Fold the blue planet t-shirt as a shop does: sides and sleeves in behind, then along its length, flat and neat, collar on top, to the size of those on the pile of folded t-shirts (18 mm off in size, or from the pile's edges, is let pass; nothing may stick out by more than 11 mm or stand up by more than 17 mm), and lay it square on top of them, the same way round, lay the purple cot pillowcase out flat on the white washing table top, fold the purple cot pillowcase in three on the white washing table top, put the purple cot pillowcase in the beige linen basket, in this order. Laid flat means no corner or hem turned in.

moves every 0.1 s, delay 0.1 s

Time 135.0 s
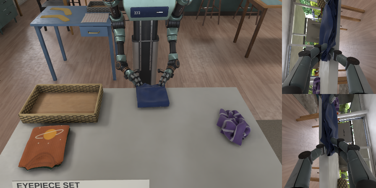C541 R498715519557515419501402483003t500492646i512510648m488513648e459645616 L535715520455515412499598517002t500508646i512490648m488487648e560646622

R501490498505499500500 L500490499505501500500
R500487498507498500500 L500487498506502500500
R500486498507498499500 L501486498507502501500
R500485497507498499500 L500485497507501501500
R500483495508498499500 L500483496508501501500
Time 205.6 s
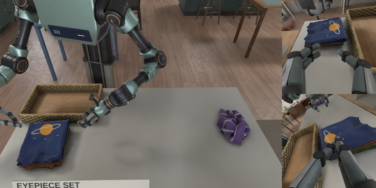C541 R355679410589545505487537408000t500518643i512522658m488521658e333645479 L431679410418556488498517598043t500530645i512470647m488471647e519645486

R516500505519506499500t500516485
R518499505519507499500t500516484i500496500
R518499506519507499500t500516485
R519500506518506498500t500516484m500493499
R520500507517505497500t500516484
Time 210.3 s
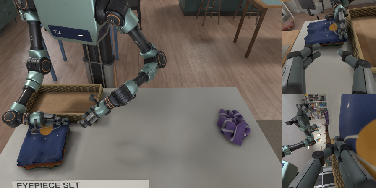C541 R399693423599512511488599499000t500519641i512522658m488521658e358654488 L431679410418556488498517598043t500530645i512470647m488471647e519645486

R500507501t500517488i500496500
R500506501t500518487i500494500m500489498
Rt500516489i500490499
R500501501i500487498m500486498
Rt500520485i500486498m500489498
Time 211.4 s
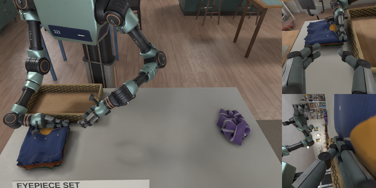C541 R399696423599512511488599499000t500521644i512520657m488520657e358653486 L431679410418556488498517598043t500530645i512470647m488471647e519645486

R500502501t500518487i500478494m500477493
R499502501t500517488i500477493m500481494
Ri500476493m500482494
Ri500476493
Rt500516489i500475493m500481494
Ri500474492m500479494
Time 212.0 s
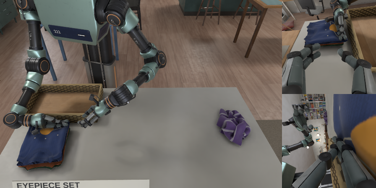C541 R399696423599513511488599499000t500522643i512516656m488515655e357653485 L432679410418556488498517598043t500530645i512470647m488471647e519645486

Rt500517488i500473492m500479494
R500500502t500515490m500478494
R500498502i500472492
R500495501t500517488m500477493
R499492501t500516489i500471491
R499491502i500468490m500476493
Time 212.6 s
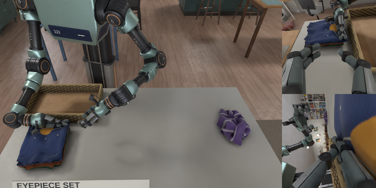C541 R399695423599513511487599499000t500521643i512516657m488515656e358653486 L431679410418556488498517598043t500530645i512470647m488471647e519645486

R500491502t500517488i500482496m500475493
R500491501t500516489i500491498m500490498
R499491501t500517488i500493499m500496500
R499492501t500517488i500494499m500496500
R499493501t500515490i500489498m500495499
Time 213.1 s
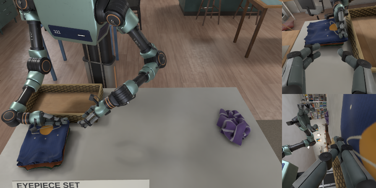C541 R399691423599512511488599499000t500523643i512521657m488520657e359654488 L431679410418556488498517598043t500530645i512470647m488471647e519645486

R497494501i500489499m500494499
R493495501t500513491m500494498
R487497500500500501500i500489499m500493499
R482497498i500489499
R476497497499500502500i500488498
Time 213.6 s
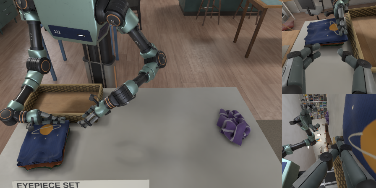C541 R395689422599513511487599499000t500524642i512524658m488521657e357654489 L432679410418556488498517598043t500530645i512470647m488471647e519645486

R473497497t500512492m500493500
R472497498500500501500i500489498
R472498498500500501500i500493499m500493499
R474499498t500511493m500491499
R477498497
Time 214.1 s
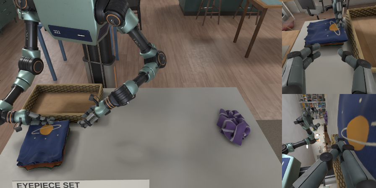C541 R382688421598515511485599499000t500524642i512523657m488523658e349652486 L431679410418556488498517598043t500530645i512470647m488471647e519645486

R483499499500500501500i500493500m500493499
R491499500t500510493
Rt500510493i500493500m500493498
Rm500495499
Ri500490499m500494499
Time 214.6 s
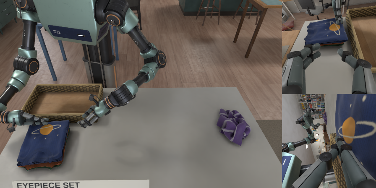C541 R376688420598516511484599499000t500524642i512525658m488522657e344650484 L431679410418556488498517598043t500530645i512470647m488471647e519645486

R500500501i500489499
R500502501t500510493m500495500
R500504501t500509493
R500506501500500499500
R500506501t500510493m500496500
R500507501t500513491
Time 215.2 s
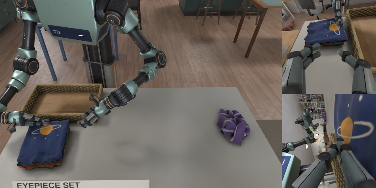C541 R376690420598516511484599499000t500523642i512524658m488522658e344650483 L431679410418556488498517598043t500530645i512470647m488471647e519645486

R500507501t500512491i500491499m500495500
R500507501m500491499
R500507501t500512491i500490499m500490499
R500507501500500499500t500514490i500489499
R500506501i500488499m500490498
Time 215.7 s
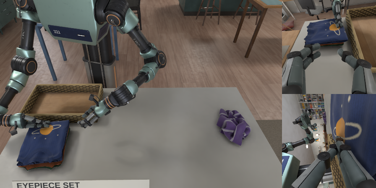C541 R376694420598515511485599499000t500522643i512523658m488522658e343648480 L431679410418556488498517598043t500530645i512470647m488471647e519645486

R500505501t500515489m500488498
Ri500486498m500487498
R500501501i500484497m500486498
Ri500483497
R500500501t500516489i500482496m500487498
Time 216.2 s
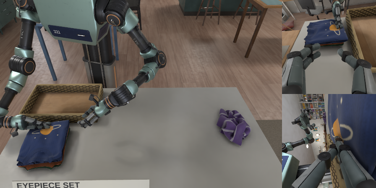C541 R376696420598514511486599499000t500522643i512522658m488520657e342647477 L431679410418556488498517598043t500530645i512470647m488471647e519645486

Rt500517488i500481496m500485497
R500500501t500517488i500480495m500484497
R500501501t500516489i500479494m500483496
R500502501t500518488i500478494m500482496
Rt500516489i500479493m500482495
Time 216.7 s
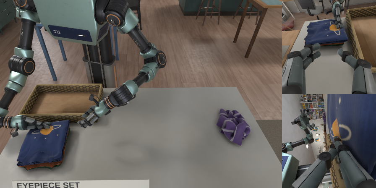C541 R376697420598514511486599499000t500521644i512519657m488518657e342646477 L431679410418556488498517598043t500530645i512470647m488471647e519645486

Rt500517488m500480494
Ri500480493m500479494
R500501502t500516489i500478492
Rt500517488i500477491m500481494
Rt500516489i500481494m500480494
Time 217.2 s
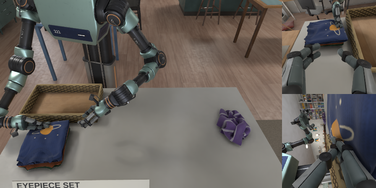C541 R376697420598515511485599499000t500522643i512513655m488515656e342646477 L432679410418556488498517598043t500530645i512470647m488471647e519645486

R500500502t500515489i500481495m500479494
R499498501500500500500t500517488m500479494
R499495501t500515489i500480494
R499492501500500500500t500516489i500479494m500478494
R499491501i500478494
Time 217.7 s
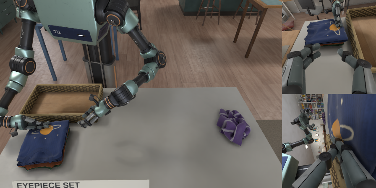C541 R376696420598516510484599499000t500521643i512513656m488514656e343647478 L431679410418556488498517598043t500530645i512470647m488471647e519645486

R499489500499500501500t500517488i500480494m500476493
R499489500t500516489i500493499m500490498
R499489500500500502500t500517488i500496499m500495499
R499489500t500516489i500497500m500496500
R499489500500500502500i500496499m500496499
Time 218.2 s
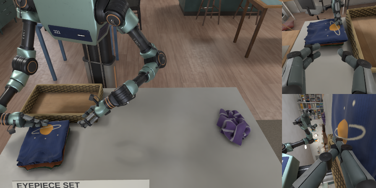C541 R375691419598518510482598499000t500523642i512517657m488518657e343649482 L431679410418556488498517598043t500530645i512470647m488471647e519645486

R499490500i500495499m500494499
R499490500499500501500t500513491i500495498m500491498
R500492500t500512491m500494498
R500493500500500501500i500495498
R500494500t500511492i500494497m500494497
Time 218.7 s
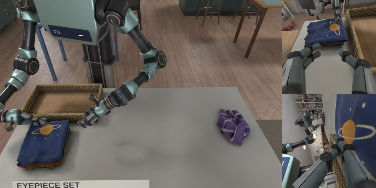C541 R375687418597520510480598498000t500524642i512519656m488520657e344650484 L431679410418556488498517598043t500530645i512470647m488471647e519645486

Ri500494498m500494498
Rt500512492m500494499
Ri500495500m500494499
Rt500511492m500494500
R499498501499500501500t500509493 L499498500
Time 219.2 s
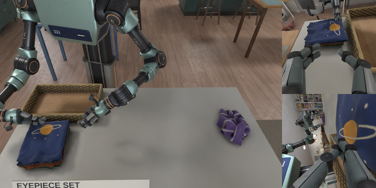C541 R375686418597521510479598498000t500526641i512519655m488520656e344651484 L431679410418556488498517598043t500530645i512470647m488471647e519645486

R498496502498501503500i500495499 L498497498499501499500
R497494502498503506500t500510492m500492500 L497496496499502498500
R497492502498504507500t500512490i500495500m500494501 L496496495499502498500
R497491502497504507500t500512489m500494500 L496495494498501498500
R496491502497504507500t500512490i500496500m500496500 L495494493498501497500
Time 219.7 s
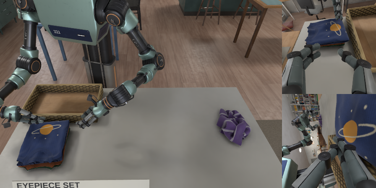C541 R374683418596529506471596497000t500524642i512518656m488522658e344653488 L430678408419558489500518598043t500530645i512470647m488471647e517647484

R495490502496504508500i500496500m500489498 L495494492498502497500
R495490502496504509500i500497501m500490498 L494494492499502497500
R495490502496505509500 L494494492499502497500
R494490502496506509500t500513491i500498500m500493498 L494493491498502497500
R493490503496505509500i500495500 L494493491498503497500
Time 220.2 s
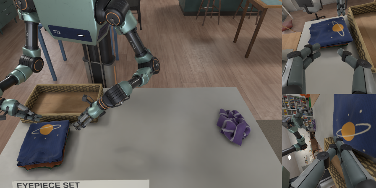C541 R371679419590543496457590493000t500523642i512520657m488519657e344655496 L427675403422562490504521598043t500530645i512470647m488471647e511650479

R493491503496505510500t500512492i500494499 L493492491498503496500
R493491503496506511500i500494499m500493499 L493492490498503496500
R492492503495506511500t500511492i500491498m500492499 L493493490498502496500
R492493503495506511500t500511493i500492497 L493493490498502496500
R491494503496506511500i500492497m500494500 L493492490498503496500
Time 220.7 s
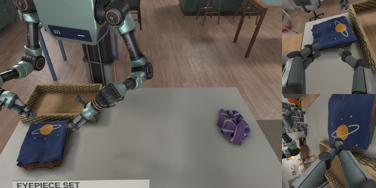C541 R368676419581557485441581492000t500523643i512521658m488518657e344657503 L424673399425566491510524597043t500530645i512470647m488471647e502654473

R491495503496506511500t500510493 L493492489498503496500
R491496503495506512500t500508494i500499498 L492492489498503496500
R491497504495507513500i500498499m500497500 L492492489498503496500
R490498505494507513500t500509494i500498499m500495499 L493492489498503496500
R490499506494507514500t500510493i500497500 L493492489497502496500
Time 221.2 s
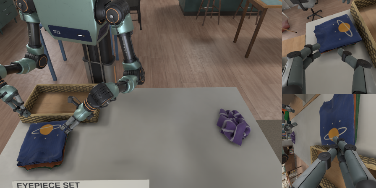C541 R362674420562572470423564494000t500524642i512518655m488522658e345658510 L420669392430571493517526595043t500530645i512470647m488471647e491656465

R489499507494507514500t500509493m500494498 L493492490497502496500
R489499508494508514500t500509494i500497501m500494498 L493492490498503497500
R488500510495508514500t500509493i500497501m500494497 L493492489498503496500
R488500511495507514500t500510493i500498501 L493493490498502496500
R488500511495507514500i500498501 L493492490498502496500
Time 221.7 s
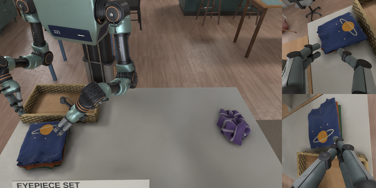C541 R356674424538581455410543500000t500523642i512519657m488520657e350659519 L416665386434575493523529593043t500530645i512470647m488471647e481656458

R488501512495507513500i500498500m500497498 L494493491498503497500
R488501512495507512500i500498500m500496499 L494492491498503497500
R487502513495507512500i500494499 L494493491498502497500
R487502513495506512500t500510493i500494498 L494493491498502497500
R488502512495506512500t500509493m500496500 L494494492498502497500
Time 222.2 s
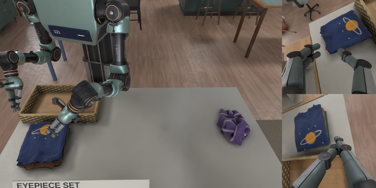C541 R348675429514582445403522509000t500524642i512521658m488519655e359659531 L413662381438579494529530591043t500530645i512470647m488471647e473654452

R488502512496506511500i500493497 L495494493498502497500
R489503511496506510500t500509493i500492497m500496501 L495494493499502497500
R490503511496505509500t500509494i500494498 L496495494499502497500
R491503510497504508500t500510493i500495499m500495500 L496494494499501498500
R491503509497504508500t500510494i500496500m500497500 L497496495499501498500
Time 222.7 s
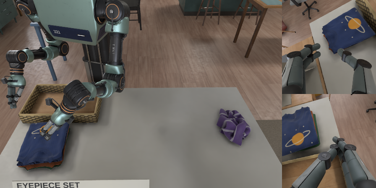C541 R342677434494579439402506517000t500524642i512517655m488521657e369656541 L411660377442581494534530589043t500530645i512470647m488471647e466651447

R493502507498503506500t500509493 L497496496
R497501504499502503500t500507495i500495500 L499498499499500499500
Rm500496499
Rt500508494 L500499501
Rt500510494i500495500
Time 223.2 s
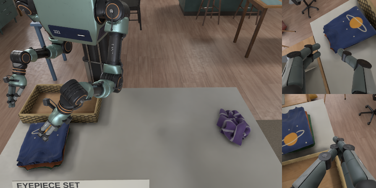C541 R340678436487577438402500520000t500524642i512518656m488521657e374654545 L410659375444582493535531589043t500530645i512470647m488471647e464650445

Ri500491499m500497500
Rt500506496i500497500m500493500
Rt500491504i500506500m500502500
Rt500462513i500527499m500524499
Rt500432513i500546495m500543494
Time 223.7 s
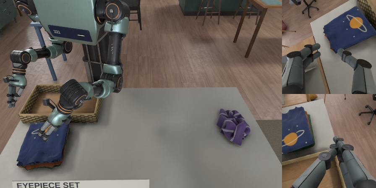C541 R340678436487577438402500520000t500522643i512518657m488522658e374654545 L410659375444582493535531589043t500530645i512470647m488471647e464650445

Rt500409506i500552494m500557488
Ri500540490m500542490
Rt500463492m500524492
Rt500482492i500510495m500513494
Ri500503498m500506497
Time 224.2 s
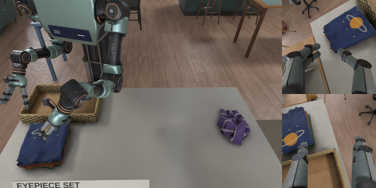C541 R340678436487577438402500520125t500431649i512574648m488573649e374654545 L410659375444582493535531589043t500530645i512470647m488471647e464650445

Rt500494497m500501498 B499501501
B492505507
B480512519
Rt500500501i500499500 B465519532
R506496505499500501500 B455525541
